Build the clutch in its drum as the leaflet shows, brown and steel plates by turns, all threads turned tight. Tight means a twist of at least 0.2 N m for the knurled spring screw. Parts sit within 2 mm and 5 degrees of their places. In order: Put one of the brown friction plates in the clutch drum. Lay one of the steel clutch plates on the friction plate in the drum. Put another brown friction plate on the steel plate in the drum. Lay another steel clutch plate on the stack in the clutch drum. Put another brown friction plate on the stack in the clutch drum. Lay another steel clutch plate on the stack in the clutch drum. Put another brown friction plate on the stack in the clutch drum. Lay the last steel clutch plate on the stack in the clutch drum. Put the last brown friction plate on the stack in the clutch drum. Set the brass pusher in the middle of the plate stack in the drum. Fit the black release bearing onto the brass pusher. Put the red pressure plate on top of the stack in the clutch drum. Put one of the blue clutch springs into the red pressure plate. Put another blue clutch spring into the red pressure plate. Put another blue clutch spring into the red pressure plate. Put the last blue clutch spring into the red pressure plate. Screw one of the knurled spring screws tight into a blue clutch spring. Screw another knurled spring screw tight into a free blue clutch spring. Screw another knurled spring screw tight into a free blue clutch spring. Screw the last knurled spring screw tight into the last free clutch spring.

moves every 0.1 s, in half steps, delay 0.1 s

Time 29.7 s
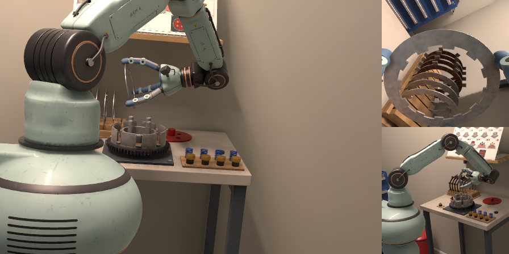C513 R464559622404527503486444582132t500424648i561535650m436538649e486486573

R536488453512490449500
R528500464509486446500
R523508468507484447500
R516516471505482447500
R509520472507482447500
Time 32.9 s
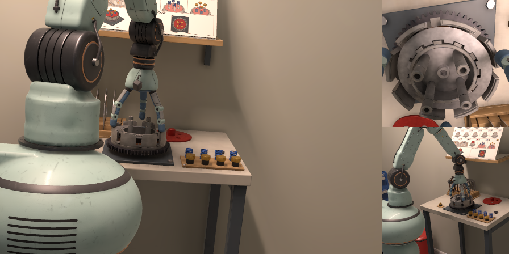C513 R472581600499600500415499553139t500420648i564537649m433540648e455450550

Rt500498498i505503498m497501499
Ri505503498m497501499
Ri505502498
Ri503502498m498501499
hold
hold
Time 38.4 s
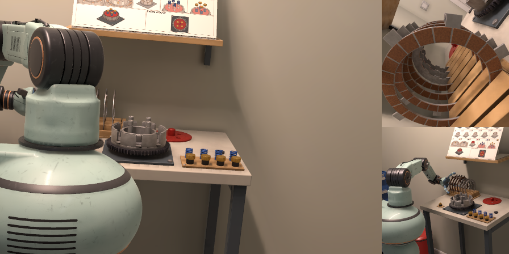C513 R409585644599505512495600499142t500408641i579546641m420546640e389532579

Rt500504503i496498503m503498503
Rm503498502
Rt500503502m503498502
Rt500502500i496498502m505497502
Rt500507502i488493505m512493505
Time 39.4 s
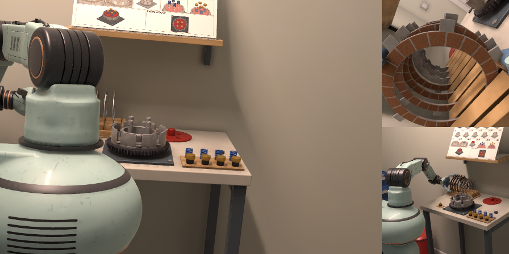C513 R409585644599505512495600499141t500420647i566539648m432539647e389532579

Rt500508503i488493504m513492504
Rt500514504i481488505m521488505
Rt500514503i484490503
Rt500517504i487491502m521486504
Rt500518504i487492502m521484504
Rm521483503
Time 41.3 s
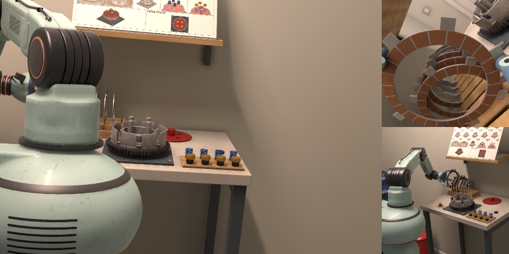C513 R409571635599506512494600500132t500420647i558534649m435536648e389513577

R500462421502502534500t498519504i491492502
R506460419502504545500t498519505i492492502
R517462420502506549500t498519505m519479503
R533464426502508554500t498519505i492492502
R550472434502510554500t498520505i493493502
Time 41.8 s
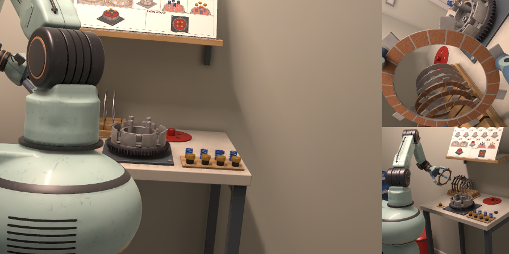C513 R412563614591539512460592502132t500420647i559533649m435536648e394479564

R570484450502512554500t498520505
R585496465501512552500t498520505m518478503
R598504479501514552500t498520505i494493501
R607512485501516552500t498520505
R613516489500516550500t498520505
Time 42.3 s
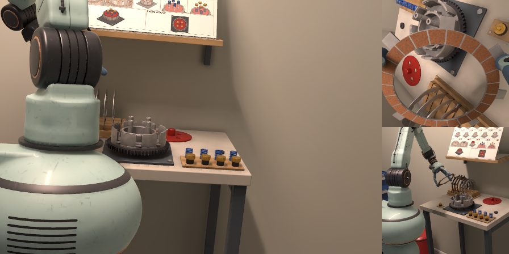C513 R430562603566575506425566509132t500420647i559533650m435536648e420452549

R610520491500514548500t498520505i495493501
R608524492500514548500t498520505
R607528494500514550500t498521505
R598536498501512546500t498521505m518479503
R585542500501512541500t497521505i496493501
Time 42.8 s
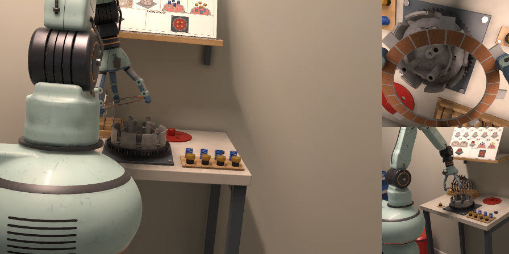C513 R461570600520598499405520522132t500420647i559533649m435536648e442445541

R557536501502508530500t497521505
R531524501504504518500t497521505
R513512501501502508500t497521505
Rt497521505i496493501
Rt497521505
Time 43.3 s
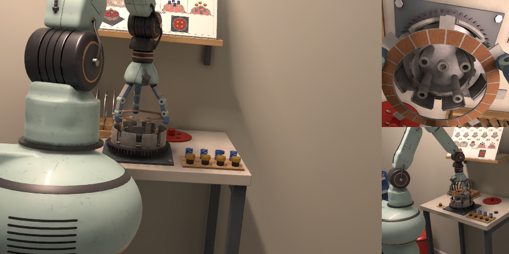C513 R472577600500600500404500528132t500420647i559533649m435536648e454448547

R497500499500500500500t497521505i497493501
Rt497521505
Rt497521505m518479503
Rt497521505
Rt497521505
Rt497522505i496493501
R499500498t497522505
Rt497522505
Rt497522505
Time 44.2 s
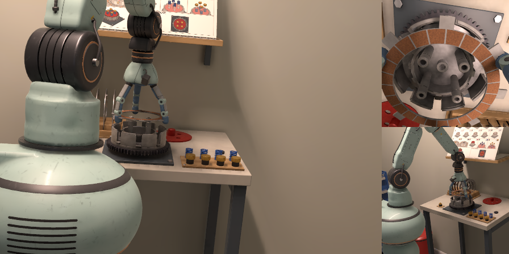C513 R471577600500600500404500528132t500420647i560533649m436536648e453448547

Rt497522505
Rt497522505
R500504500500502500500t497522505
R500510500502504499500t497522505
R499516498504504500500t497522505
R499518498504504500500t497522505
R499514498504504498500t497522505
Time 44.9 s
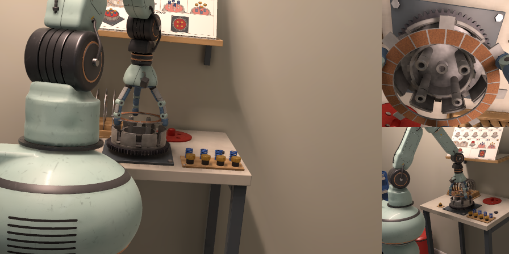C513 R471579600500600502405500530132t500420647i560533649m436536648e454449548

R500506500502502499500t497522505i496494501
Rt497522505
R500498500t497522505
Rt497522505
Rt499511504i498497501m509491503
Rt500499500i500500501m500500501
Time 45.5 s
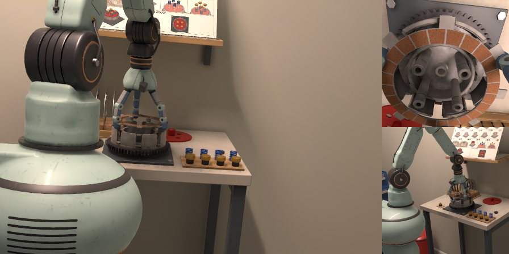C513 R471581600500600503405499532132t500420647i560533649m436536648e454449548

Rt500498500i502501500m498501500
Rt500496499i503502500m496501499
Rt500493497i511506497m492504497
Rt500495497i512508495m491505496
Rt500498498
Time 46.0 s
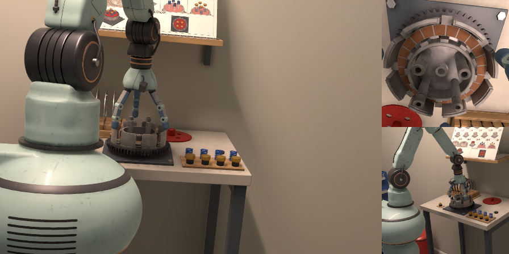C513 R471581600500600503405499531142t500414646i565536649m432539648e454449548

Rt500501500i505504497
hold
Rt500501500i502502499m499501499
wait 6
R500490500
R501480502499502503500t500498499i502501499m498501499
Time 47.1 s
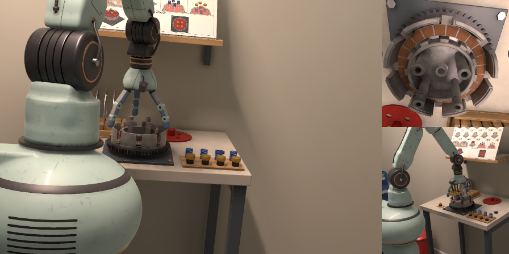C513 R471581600500600503405499531142t500413644i575543644m425543644e454449548

R508470508498506510500
R514466511495508519500i502501499
R524470520493512534500
R529476526491518543500
R530482528490520546500
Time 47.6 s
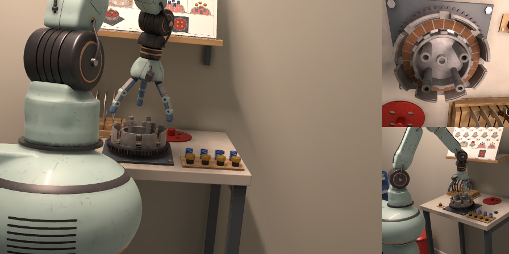C513 R473574601490599501407490536142t500411643i577544643m423544643e458449547

R530484528491520548500
R531484530491520548500
R531486530491520548500
R529486531491520548500
R527488532491518548500
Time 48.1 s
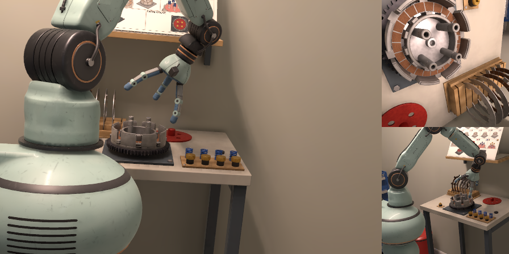C513 R480567610445583498430455556142t500411643i577545643m423544643e475461557

R522490536489518549500
R517494543487518550500
R506498554484516549500
R496502561484514549500
R481508570482512547500
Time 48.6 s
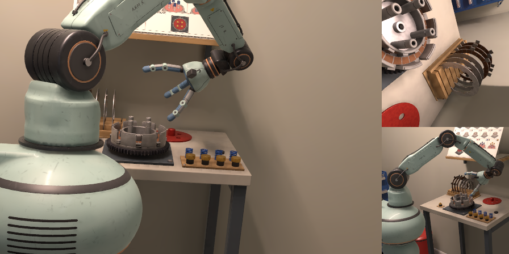C513 R485563621414551502465439571142t500411643i577545643m423544643e492482567

R465514574481510546500
R444524577480506539500
R428534575480502533500
R423542563484498523500
R424548551488496516500
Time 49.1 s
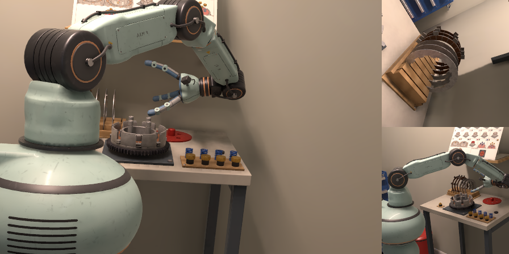C513 R475567641401516502492444583142t500411643i577544643m423544643e493512580

R441540535491496510500
R462528519493496505500
R482512508
hold
hold
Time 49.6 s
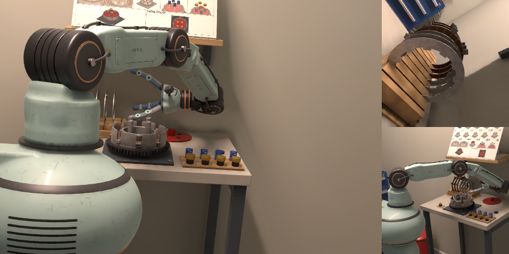C513 R462575649400508497493450586142t500411643i577544643m423544643e487527586

hold
R496508500
R487514501499498503500
R476522500500496504500
R467530499499494507500
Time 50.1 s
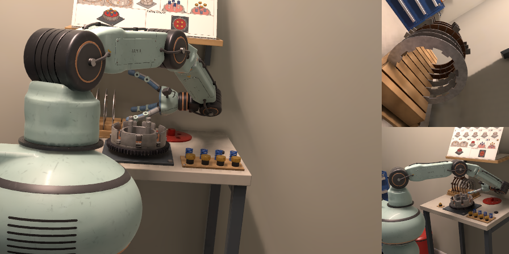C513 R461576649400507496493450586142t500411643i577544643m423544643e487529586

R462530499499494507500
R462524497500496504500
R465516496500498504500
R470510496
R478506499500498500500
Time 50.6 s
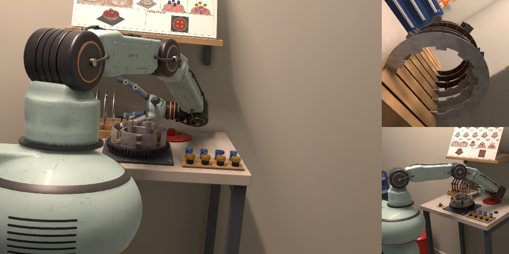C513 R451583649400501492492450586142t500411643i577544643m423544643e482534588

R487502501500498500500
hold
hold
R499500498t500505503i495497503m505498503
Rt500507503i492495504m507496503
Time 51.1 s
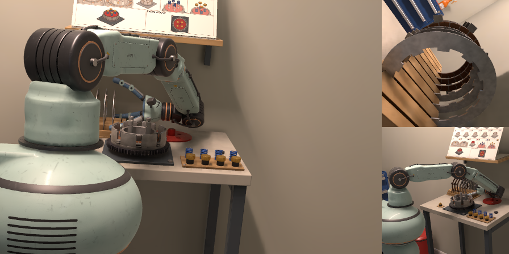C513 R448584648400501491492450586142t500411643i577544643m423544643e480534589

Rt500504502i496498502m504498502
Rt500505502i492495503m507496503
Rt500501500i499500500m501499501
Rt500499499i497498501m503498502
Rt500505502i490494503m512493504
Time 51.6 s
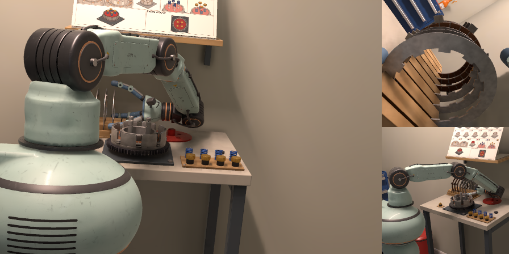C513 R448584648400501491492450586142t500418646i569540647m430540647e480534589

Rt500502501i501500500m501500500
Rt500503501i502501499m498501499
Rt500509503i495497502m505496502
Rt500515504i483490504m518488505
Rt500518504i476486504m527484506
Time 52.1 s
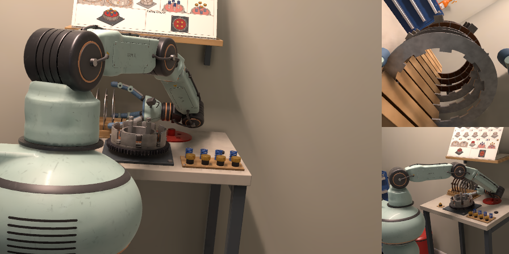C513 R448584648400501491492450586137t500422648i564537649m432539648e480534589

Rt500516503
Ri481490502
Ri481491502m523486504
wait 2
R500492500
R500482500
R499466498
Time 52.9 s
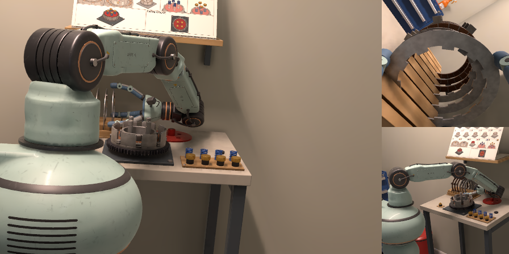C513 R448583648400501491492450586131t500424648i560535650m435538649e480533589

R501454493
R502454475
R505458456
R511460441503500497500
R519458428505502491500
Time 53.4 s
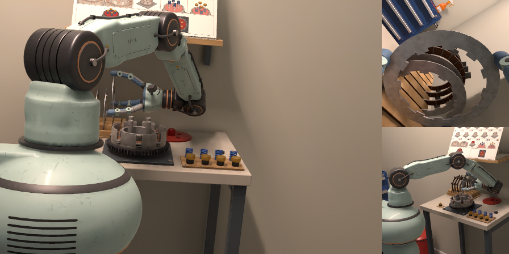C513 R448573643400501492492450586131t500424648i560535650m435538649e481518588

R530452419509508481500i480491502m523485504
R540448417512510468500
R545450419514508459500
R547456424516504451500
R546468440515496450500
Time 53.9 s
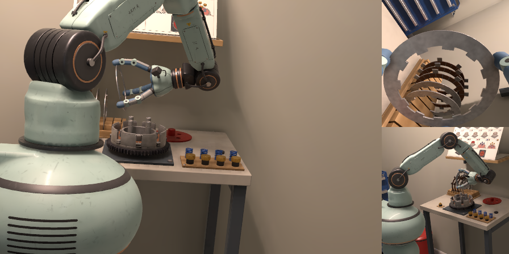C513 R456561622403523501488445582131t500424648i560535650m435537649e484484573

R542482455514490448500
R536498467511488445500
R532508473507486447500t499515503m524487504
R525514473505484447500
R522518475507484447500
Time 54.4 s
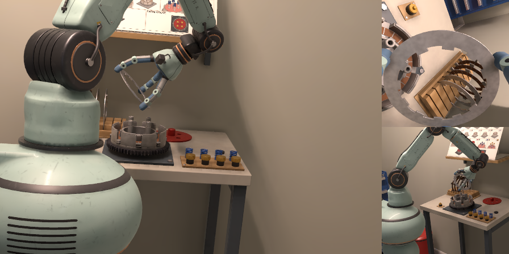C513 R467559610424565500456449574131t500423648i560535649m435537649e476462558

R515522476507484447500
R511526475505484447500
R507532477507484447500
R502538479508484448500t499514503i480490503m523486504
R496540482506486449500t499514503
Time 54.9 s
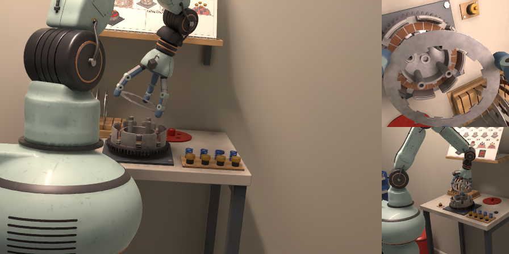C513 R472568603468595497425477561131t500424648i560535649m435538649e463451549

R494538485506488454500t499514503
R491530491507490466500t499514503i479490503
R493520494506492478500t499514503
Rt499514503
R499502498t498514503
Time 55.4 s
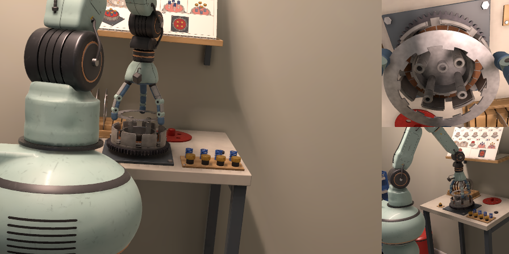C513 R472576600500600500415500553131t500424648i560535650m435538649e454448546

Rt498514503
R500500500t498514503
Rt498514503
R500504500t498514503
R502508499t498514503
R502514499t498514503
R502518499501500502500t498514503
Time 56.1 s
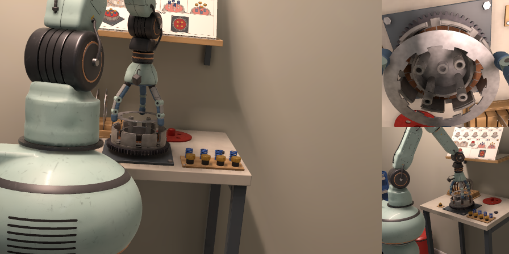C513 R472577600500600500415500553131t500424648i560535650m435538649e454448547

R500516500502500504500t498513503i478491502
R500510500t498513502
Rt498513502
Rt498514503i479490502m524486504
R500500500t498514503m524487504
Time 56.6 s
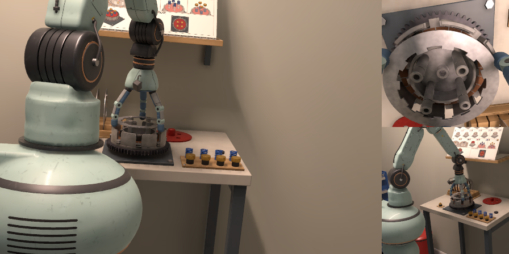C513 R472581600498600501415498553131t500423647i559535650m434537649e455450549

Rt498514503
Rt498510503i485493503m518490504
Rt499503501i495498501m506497502
Rt500499500i501501500m499501500
Rt500497500i502502500m497502499
Rt500495500i504502500m496502499
Ri503502500
Rt500497499i505502498m499501499
Rt500499499i505503498m499501499
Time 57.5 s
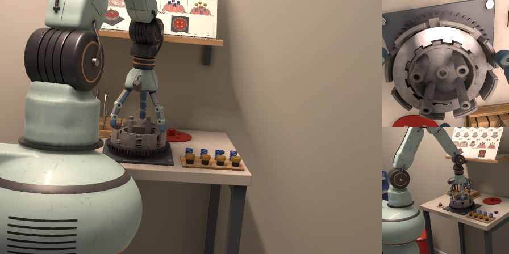C513 R472581600498600501415498553141t500418647i563537650m431539648e455450549

Rt500500499i506503497
Ri505502498
Rm499501499
Ri502501499
hold
Rm499501500
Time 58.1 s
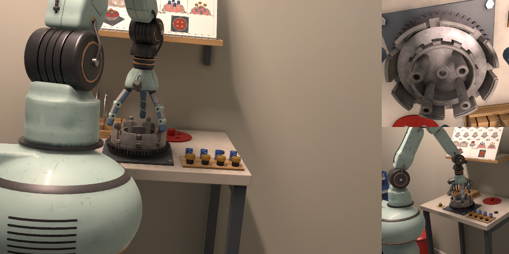C513 R472581600498600501415498553142t500417646i571541646m429541646e455450549

R500490500
R496480500499500498500t500496498i504502498m496503498
R477466502499496492500t500489493i510506493m491505493
R453456503498492481500t500490494
R424454505498486470500
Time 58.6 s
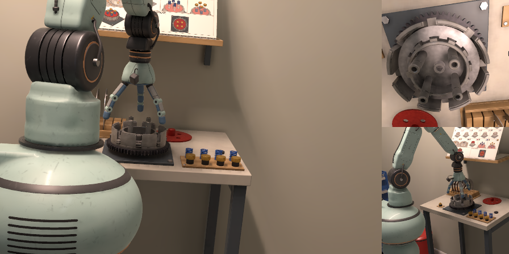C513 R469575600502600500414502551142t500410642i577545643m423544642e453448546

R402458506496482462500
R392464508496480456500
R391464511497480453500
R392466513498480455500
R392468513496480456500
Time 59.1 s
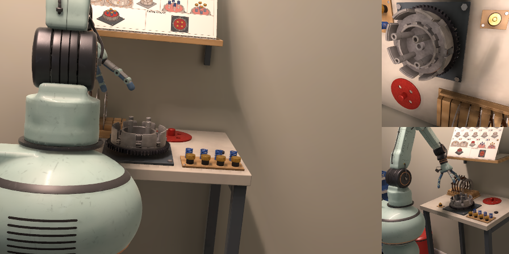C513 R443564602541591501414537536142t500406639i582547639m419547639e436445542

R395474516496482456500
R398482526495482454500
R410498538492482453500
R422514550492484451500
R436530563490486452500
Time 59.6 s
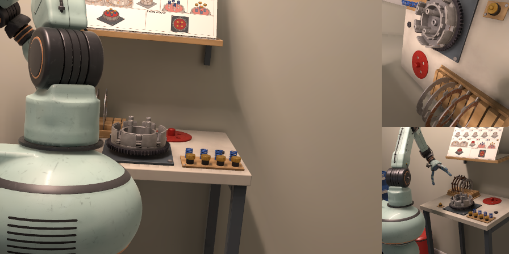C513 R417558610575566508434572519142t500406639i582547639m419547639e413457552

R447542574489488450500
R456552583488488448500
R460558588487488451500
R466558585488490453500
R473554578490490457500
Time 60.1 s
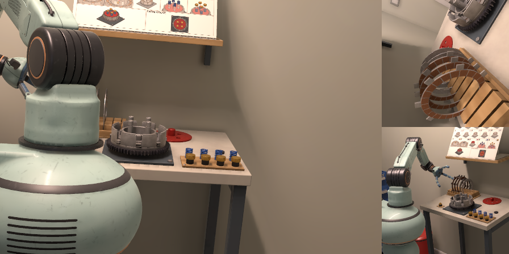C513 R404568631595528512471596505142t500406639i582547639m419547639e390493571

R484542557492492466500
R492528536495496478500
R499514518497498488500
R503508507498498496500
hold
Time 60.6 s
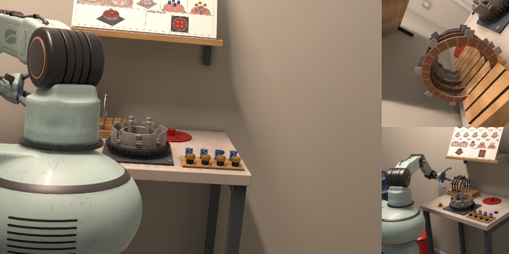C513 R399575642599507514493600499142t500406639i582547639m419547639e385525576

hold
hold
hold
R502500499
R503500501
hold
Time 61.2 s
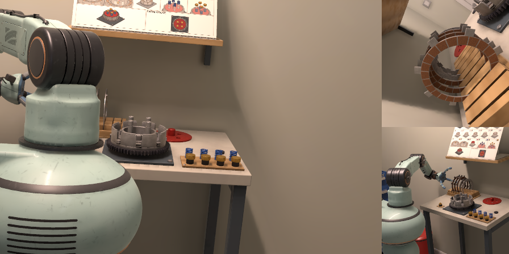C513 R400575642599507515493600499142t500406639i582547639m419547639e385525576

hold
hold
R506506499
R514514502499502498500
R527526506499504498500
R535534509501504497500
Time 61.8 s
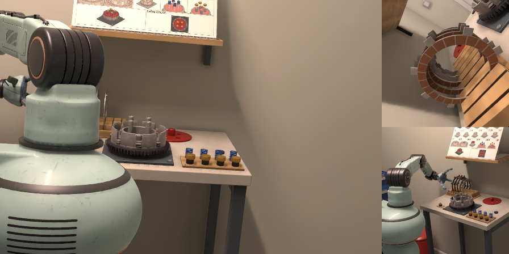C513 R402576642599506514494600499142t500406639i582547639m419547639e386526577

R541530508501504497500
R540526506499504498500
R535518504
R532512503
R523506503
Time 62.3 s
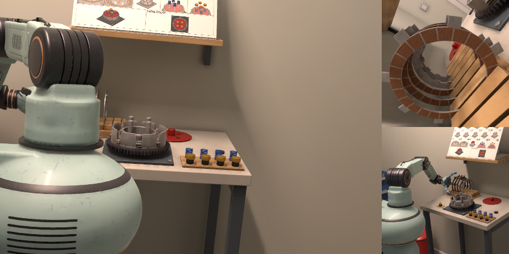C513 R412584644599505511496600499142t500406639i582547639m419547639e390530580

R514502502
hold
R502500499
hold
Rt500507505i495497504m507496506
hold
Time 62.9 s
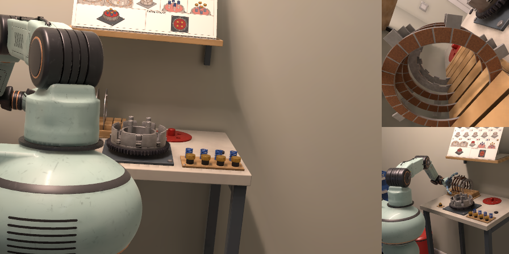C513 R415584645599505511495600499142t500406639i582547639m419547639e392529581

Rt500506504i495497504m503498503
Rt500501500i498498501m502499501
Rt500505502i492495504m508496503
Rt500511504i484491506m516491506
Rt500518505i477487507m524487507
